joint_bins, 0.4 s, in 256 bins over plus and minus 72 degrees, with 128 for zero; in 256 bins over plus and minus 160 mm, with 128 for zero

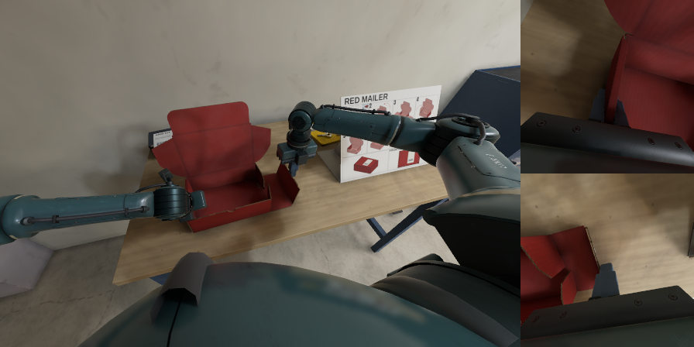R joints 75 54 -83 101 80 -87 48, 464 -266 71, 0 -1 -100, -3 -100 1, 0. L joints 82 29 -110 113 39 -73 99, 474 81 26, 55 0 -83, 0 -100 1, 10. Torso joints 370. Base. Head -19 46. Camera 105 -26 499, 66 -23 -72, -32 -95 0

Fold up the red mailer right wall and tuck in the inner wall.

126 122 124 126 125 133 133 0 128 128 128 128 128 128 128 18 128 128 128 128 128 128
